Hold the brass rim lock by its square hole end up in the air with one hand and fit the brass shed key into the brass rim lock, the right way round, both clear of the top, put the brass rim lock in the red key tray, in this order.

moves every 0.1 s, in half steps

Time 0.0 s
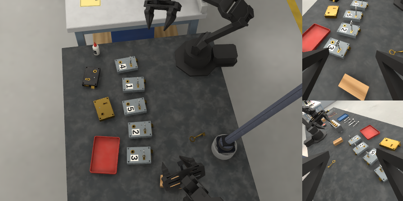C562 R512769471477539411411528535066 L526803347466563570591502542066

R500494500500500502468 L498486502504500502500
R492494502502498502500
R482494505506496504500
R464498507510492504500
R446504510514488505500
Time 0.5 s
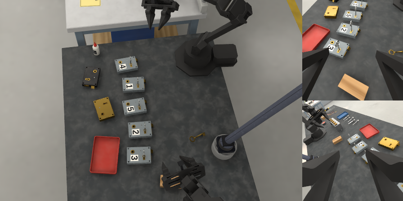C562 R509769471480542411410527533034 L527803347466563570591502542066

R432512511518486505500
R422520511520484505500
R418526505520482505500
R416530501520480505500
R414534496520480505500
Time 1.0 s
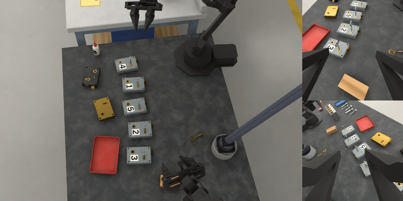C562 R494775473490553416406522525034 L527803347466563570591502542066

R412538492522480507500
R411544486522480507500
R411548480522478509500
R413552474520478509500
R413554468520476511500
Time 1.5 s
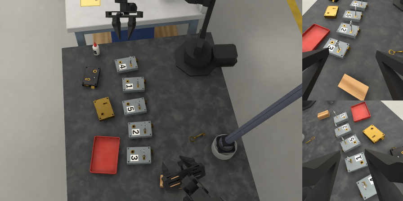C562 R478786470500564423402517514034 L527803347466563570591502542066

R412558462520476511500
R414560458521474513500
R416566451521474513500
R420570447521474515500
R426574443521474515500
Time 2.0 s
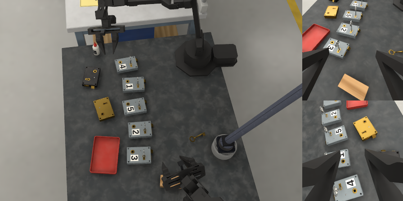C562 R462801461509574434401510498034 L527803347466563570591502542066

R431576439521472517500
R437578435519472517500
R441580430519472517500
R445578430517472517500
R451574434515474515500
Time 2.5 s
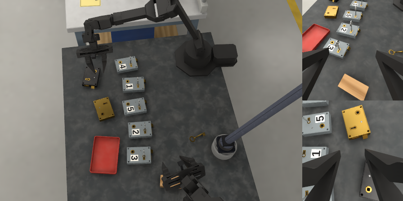C562 R451820449514583446402504480034 L527803347466563570591502542066

R457566440513476515500
R464558445511480514500
R470548451509482514500
R476536457506486512500
R481524465504488512500
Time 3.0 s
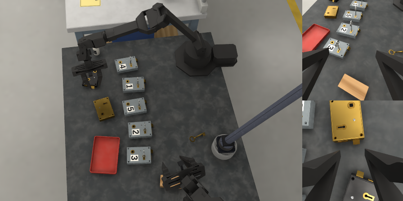C562 R446833439516588455405500468034 L527803347466563570591502542066

R483510473502492510500
R485500483
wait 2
L496486502
R492486494
R494494494496498504500
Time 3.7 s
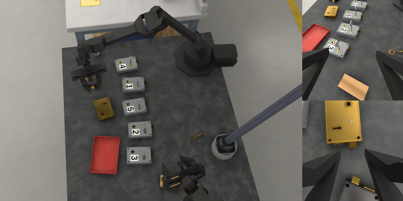C562 R445835437516589456406499465034 L527803347466563570591502542066

R496504496492498502500
R498522494484498501500
R498540496478500497500
R498548494478500497500
R500544488482500499500
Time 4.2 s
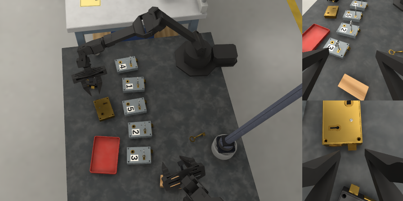C562 R446842436518584449407497463034 L527803347466563570591502542066

R503534478488500500500
R507526472492500500500
R507518472
R507512476
R503504482
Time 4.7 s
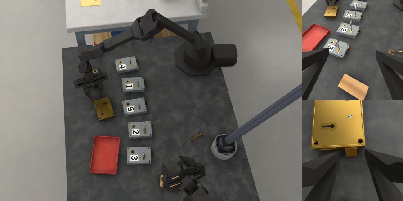C562 R447848432518581445407496463034 L527803347466563570591502542066

hold
hold
R499478486500498508500
R495464484502498512466
R497462482505498516500
R495462480505498518500
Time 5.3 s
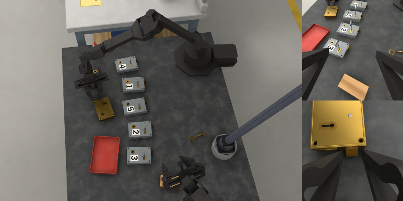C562 R447849432517583446407495463020 L527803347466563570591502542066

hold
R497462482
hold
R497462484498498508500
hold
hold
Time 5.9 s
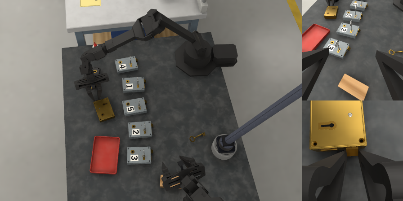C562 R447849432514584448407494464015 L527803347466563570591502542066

R493446484496496510500 L480490501502498496488
R491430482497496512500 L462496498500496488500
R493412480 L440508494499494476500
R495394478 L430512495503496464500
R499376474 L436508509510504456500
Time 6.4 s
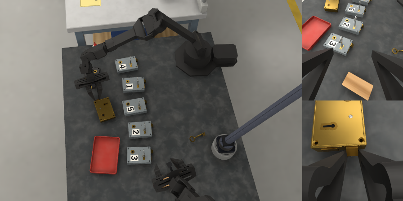C562 R447845431515585449407494463015 L520805346472568568590494542054

R507366470495500512500 L447494526522514453500
R518360463 L464472550534522457500
R530358457 L477450567546530462500
R542358454494498510500 L487430579557536470500
R552360454 L496414586565540477500
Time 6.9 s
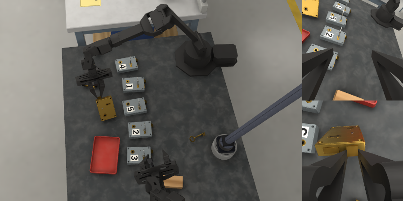C562 R453827424514585449407493463014 L513802355507554584590460518054

R559354466 L504402590573540483500
R561344477496494510500 L512394592580540489500
R565338481495482518500 L518388587586540494500
R571340481495466526500 L525384581590538498500
R579348479495452532500 L531384571592536500500
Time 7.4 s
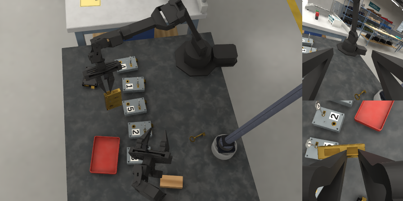C562 R465806420516586451413490453014 L516785372534504594586459470054

R585354480497444536500 L535386561594532500500
R591360484498440538500 L536394549594526500500
R594366488498438538500 L540402536594522500500
R596368492495436536500 L541416526590518500500
R596372498495436536500 L541428518584514499500
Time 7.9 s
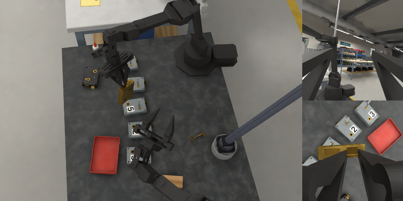C562 R482788417519590460444477421014 L524769381549451572579488439054

R594376502493438536500 L540444508576510497500
R594380506493438536500 L538454502568506495500
R593384510491438534500 L534464499558504496500
R595388514491436532500 L530472497548502496500
R595392518489436532500 L524476495536502497500
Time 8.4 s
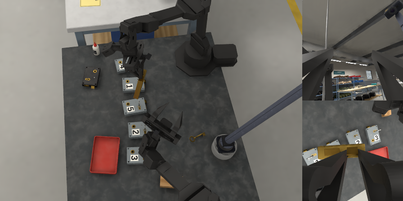C562 R499772418519593468488470405014 L530764383549426546576511436054

R593396520489436532500 L518480495528502497500
R591400522487436531500
R589404524487436531500 L506484496
R587410526485436529500
R585414524483434529500 L502484496508498502500
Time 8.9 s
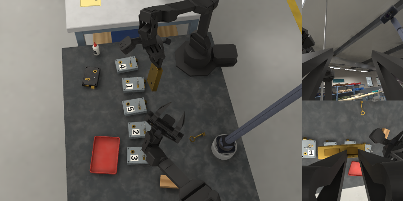C562 R515759421518595473535468412014 L532764383548422540576514436054

R583418523481434527500
R581422521481434525500 L504484496
R575428519479434523500
R571432517477434521500
R567438513475434521500
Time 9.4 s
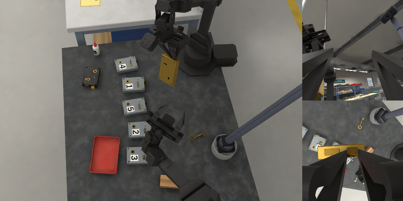C562 R528750423519594472574468441014 L532763383547422540576514437054

R565440511475434521500
R562444507473434519500
R560448504471434519500
R554456492471436515500
R547462480469438513500
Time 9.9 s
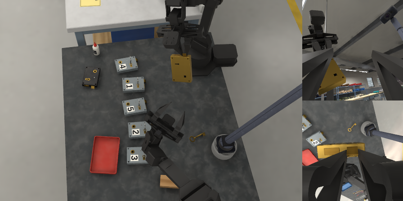C562 R537744422523592469594471485015 L532763383547422540576514437054

R543462474466438511500
R541464468464438511500
R538466462464438509500
R538468458460440510500
R536468452458440508500
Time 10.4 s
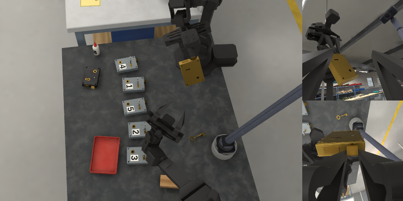C562 R543741416532587463594477527015 L532764383547422540576514437054

R534466447456442506500
R530466441454446504500
R527466439452450502500
R522466441452456500500
R514468443454462498500
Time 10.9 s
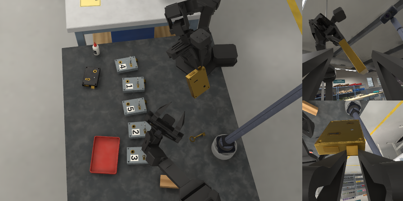C562 R548737404547575453575494565015 L532764383547422540576514437054

R510470448458468496500
R504470452460474496500
R502470458466480497500
R503472466470486497500
R503474476476490499500
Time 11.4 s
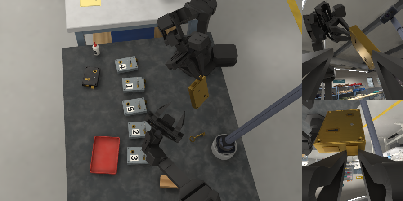C562 R548736394556564448564506576015 L532764383547422540576514437054

R503474486480492499500
hold
R504476498
hold
hold
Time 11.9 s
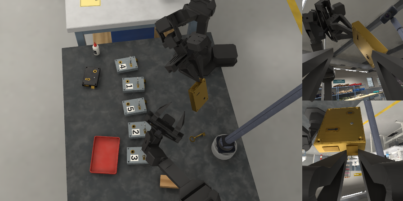C562 R547735392558562447563508577014 L532764383548421540576514437054

L512470490502502500500
L519460485500502496500
L531458481494504488500
L541452478491504482500
L549458478485506475500
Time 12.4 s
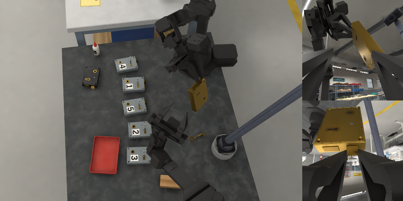C562 R547735392558561447563508577014 L535763381542421545576503435054

L551464478483506471500
L553466476479506469500
L553468476479504469500
L551468476479504469500
L547468480481504469500
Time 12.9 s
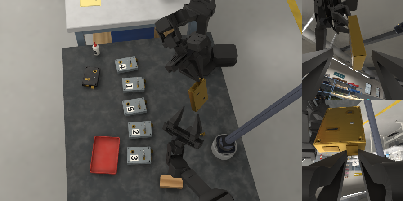C562 R547735392558561447563508577014 L544763379525423558571474435054

L540458490487504477500
L532446501493502484500
L522438509
L517436513
L512440509506500500500
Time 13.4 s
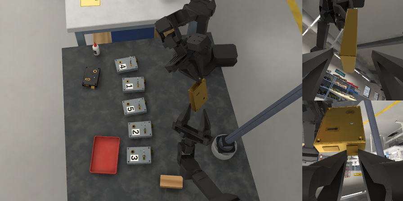C562 R547735392558561447563508577014 L549759382518426565567461437054

L510444502
L510450494
hold
hold
hold
L504470496510502502460
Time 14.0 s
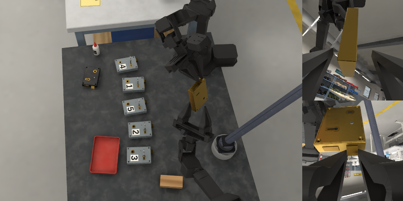C562 R547735392558561446563508577014 L549757383518426565567461437054

L500478502512504502460
L498484504514504501460
L498492506512504500460
L500488502510504500467
L502484500
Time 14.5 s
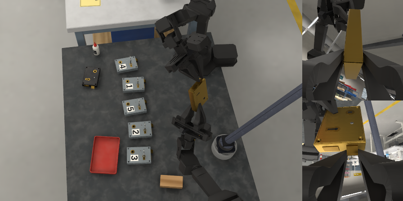C562 R548735392558561446563508578014 L548757384518423561566464434020

hold
hold
hold
R506480504492498502517
hold
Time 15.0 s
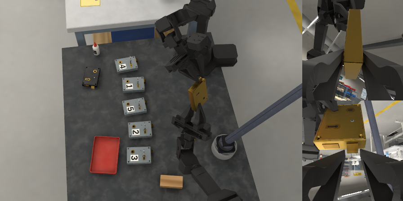C562 R548734392558561446562509578025 L548757385519423561565463434020

R504484504
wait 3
R500486506496500500500
R496484510498500500500
R489476516500500500500
R479466525
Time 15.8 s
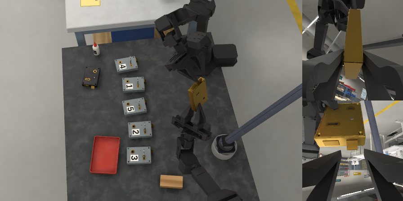C562 R547733393558561446562509578031 L548758385519423561565463434020

R473464529
R477466529
R485474523
R495480514
hold
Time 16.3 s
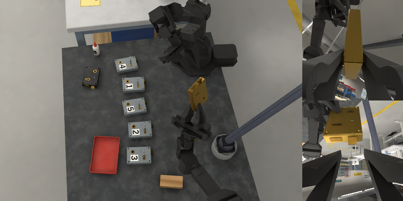C562 R543729397558561447562508578031 L548758385519423561565463434020

hold
hold
R502490504498500500494 L502478494508500504500
L500476490508496506500
L495474480515488515500
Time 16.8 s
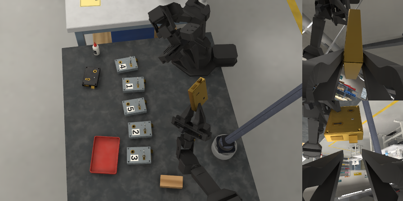C562 R543729397559561447563507578025 L548758385519423561566464434020

L487468469521480525500
L478466457527470535500
R506488506 L470468451532462543500
R520476509494500500500 L466472451530458549500
R538460510492502498500 L464476455528456551500
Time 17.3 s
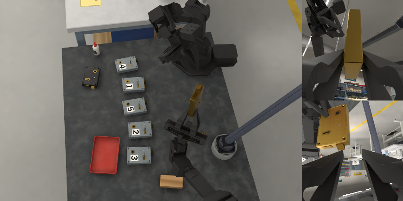C562 R543729397559561447563507577025 L544757378526421555586492449020

R567440511494514490500 L460484462522456553500
R588424508499526480500 L457490470516454553500
R592438498513538467500 L451498476510454554500
R575474479528544459500 L445502482504454554500
R546526456546548454500 L439510488498456554500
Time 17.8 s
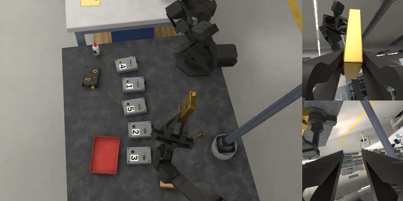C562 R556722394558556441578483560025 L535760374535429561594528478020

R521566439556548454500 L434518493492456554500
R507598434564546457500 L428524495488456555500
R501620432566544461500 L422530497482458555500
R499640432571544467500 L414534496478458555500
R502650440571542471500 L408538492476458553500
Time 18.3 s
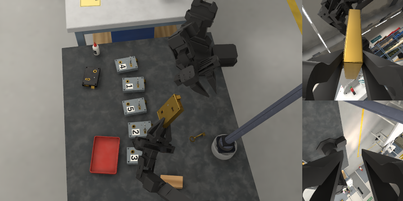C562 R557741382557564448580444520025 L522768374537450578583556497020

R502660450573540477500 L403542486474458553500
R500666462571538481500 L399546482472460551500
R499670476572538487500 L395546476470460551500
R502672488570536491500 L391542471468460549500
R506674502570534495500 L390538463468462547500
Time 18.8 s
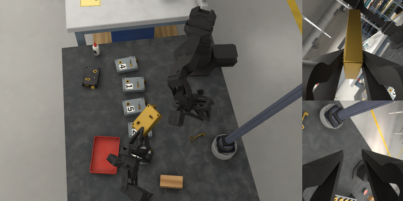C562 R556775374555577469569437465025 L503782371525481595559581500020

R509674514570532497500 L392534456470464545500
R509670526568530499500 L398524456472466541500
R509664536566528503500 L406516456476470537500
R510652544562526505500 L418508461479474531500
R512636546556522508500 L430498465485480529500
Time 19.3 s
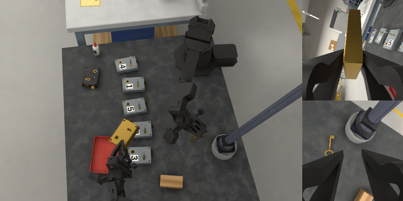C562 R558812380552586500555467423025 L482795362504510599538592490020

R512616546550518508500 L445492472489484522500
R510596544542514508500 L455486478493486518500
R508576542534512509500 L469480485497490514500
R504560538528508509500 L480474493
R503544530520506507500
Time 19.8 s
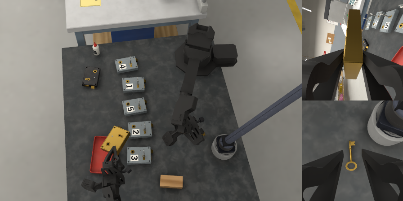C562 R559830389548585520548493412025 L476798358496517598532594485020

R503530522514504503500 L492466500
hold
hold
R502498500500500502500
hold
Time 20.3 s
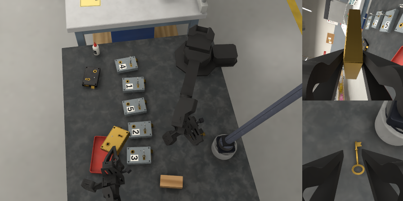C562 R559834391547585523547498411025 L476798358496517598531594485020

hold
R510508494498498498500
R518522489496496496500
R521542487
R521554487498496496500
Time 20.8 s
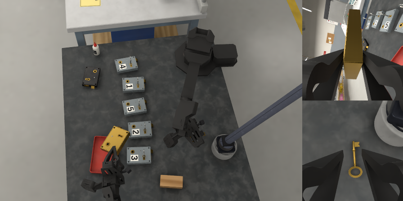C562 R561838390548585524548497412025 L476798358496517598531594485020

R516556489
R510550492
R506536494
R506524496
hold
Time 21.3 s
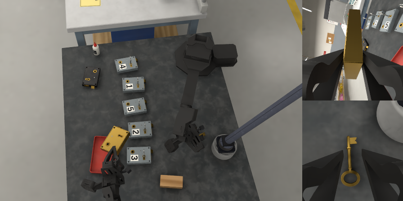C562 R562847389548584524548497412025 L476798358496517598531594485020

hold
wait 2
R498500498498500500500
R492502500
R490504502
R486504503498502502474
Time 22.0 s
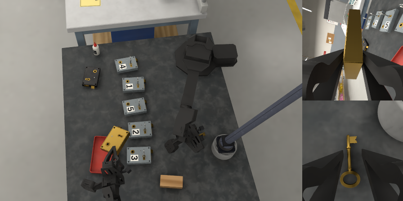C562 R562848389548584524549497413025 L476798358496517598531594485020

R488506502
R490504502
R492502502
R492504504
hold
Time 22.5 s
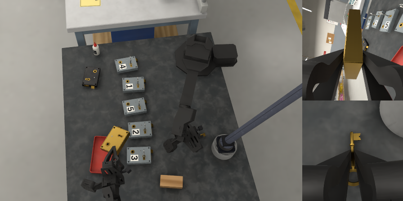C562 R561849389549584523548497412003 L476798358496517598531594485020

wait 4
R492482500498500502500
R492458496496500502500
R492430496
R492402494492502502500
R485372485488502504500
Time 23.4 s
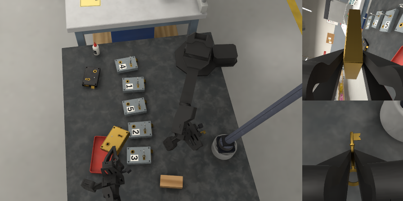C562 R560845390549584525548499412003 L476798358496517598531594485020

R477356479484502505500
R459346468480500507500
R440340456472500511500
R422336453467500515500
R410334454461500520500
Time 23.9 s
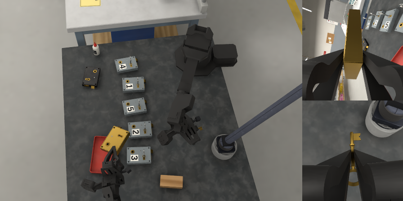C562 R553822385545587518548493413003 L475798358496517598531594485020

R402330460457500522500
R399330466451500524500
R391332473445500526500
R383338475437502531500
R377348475431502535500
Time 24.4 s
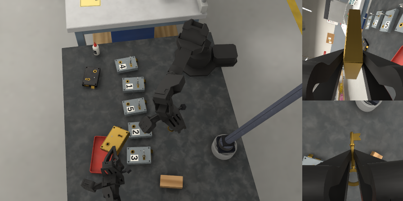C562 R531794377530595489551474418003 L475798358496517598531594485020

R371360471426500539500
R363376468422498543500
R355390468422498549500
R351408474426502553500
R355430484434504553500
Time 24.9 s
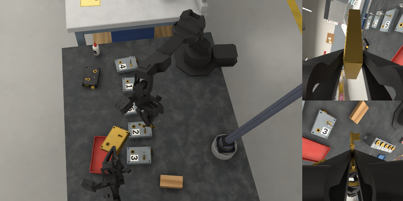C562 R505780371507586450563457435003 L475798358496517598531594485020

R370448493446506550500
R388458499454508548500
R408464508464510542500
R426466513470510537500
R441466516475510531500
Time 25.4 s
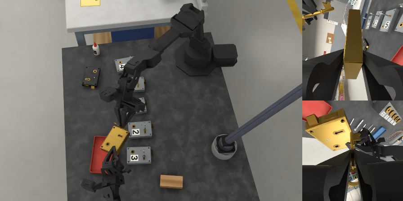C562 R482779369482568429573461444003 L475798358496517598531594485020

R451466520479508529500
R465464519483508523500
R475462517487506519500
hold
R496458510
